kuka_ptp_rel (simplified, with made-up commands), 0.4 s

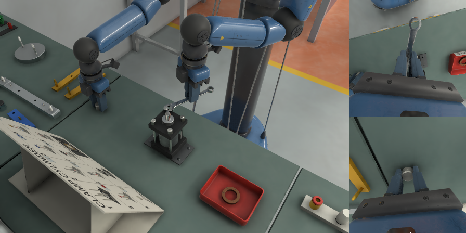R joints 6 20 64 0 -82 -6, 555 -261 865, 3 0 -100, 0 100 0, 27. L joints -27 7 103 0 -109 3, 431 41 983, 1 0 -100, 40 92 0, 13. Torso joints 827. Base. Camera 977 388 1599, -54 -40 -74, -59 80 -1

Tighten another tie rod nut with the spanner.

R: PTP_REL {A1 -0.08, A2 0.38, A3 -0.73, A4 -0.04, A5 0.25, A6 0.08}
R: GRIP(0.4)
L: PTP_REL {A1 -0.78, A2 0.19, A3 2.83, A4 0.35, A5 -3.40, A6 8.84}
L: GRIP(0.2)
SET_base({forward -0.1, left 0.1, turn_left -0.02})
